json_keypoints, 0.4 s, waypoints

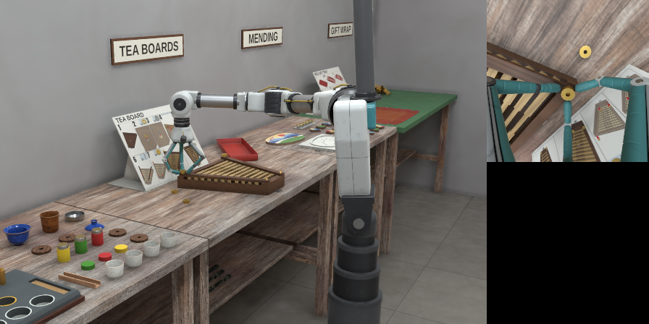R 678 -374 37, 0 0 -100, 99 -13 0, 30, tips 0 -22 168, 19 11 168, -19 11 168. Base. Camera -27 1683 687, 21 -94 -26, -97 -22 1
{"arm": {"points": [677.9, -373.7, 156.7, 652.7, -370.3, 36.8, 702.7, -377.1, 36.7], "thumb": [0.0, -21.8, 167.8], "index": [18.7, 11.0, 167.7], "middle": [-18.6, 10.6, 167.6]}, "base": [0.0, 0.0, 0.000]}

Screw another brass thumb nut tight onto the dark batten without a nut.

{"arm": {"points": [677.7, -372.9, 156.3, 669.0, -362.6, 36.4, 685.8, -382.6, 36.3], "thumb": [0.0, -14.0, 165.3], "index": [11.7, 6.7, 165.3], "middle": [-11.3, 6.2, 165.2]}}
